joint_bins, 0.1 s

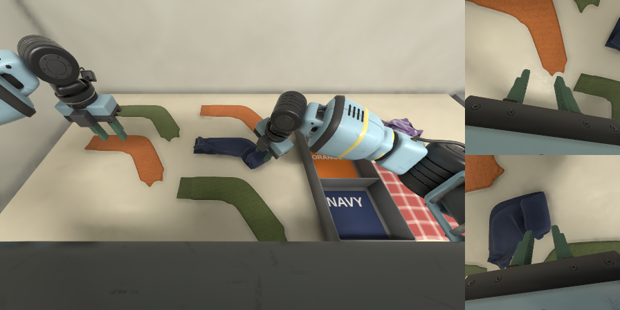R joints 89 31 -75 101 65 -86 121, 511 -104 884, 16 13 -98, -80 -56 -20, 31. L joints 112 59 -87 101 90 -92 42, 500 343 984, 1 0 -100, 1 -100 0, 43. Torso joints 443. Base. Head 0 54. Camera 167 0 1346, 59 0 -81, 0 -100 0

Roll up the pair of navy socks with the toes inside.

128 132 127 132 129 129 129 73 128 128 128 128 128 128 128 100 128 131 131 128 128 128
